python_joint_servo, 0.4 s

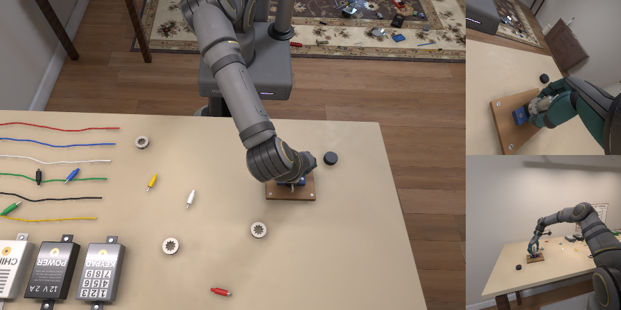R joints 18 51 45 70 2 78 -103, 491 161 56, 0 -2 -100, -50 87 -1, 33, tips 12 16 105, 20 61 105, 5 61 105. Torso joints 470. Base. Camera 786 17 677, -48 0 -88, -4 100 2
arm.servo_j([0.307, 0.898, 0.789, 1.229, 0.027, 1.356, -1.793])
arm.gripper.move(0.033)
arm.move_thumb(0.012, 0.016, 0.105)
arm.move_index(0.020, 0.061, 0.105)
arm.move_middle(0.005, 0.061, 0.105)
torso.move(0.470)
base.move(0.000, 0.000, 0.000)

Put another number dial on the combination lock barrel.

arm.servo_j([0.310, 0.815, 0.817, 1.158, 0.067, 1.468, -1.719])
arm.gripper.move(0.060)
arm.move_thumb(0.012, 0.003, 0.104)
arm.move_index(0.020, 0.076, 0.105)
arm.move_middle(0.005, 0.075, 0.105)
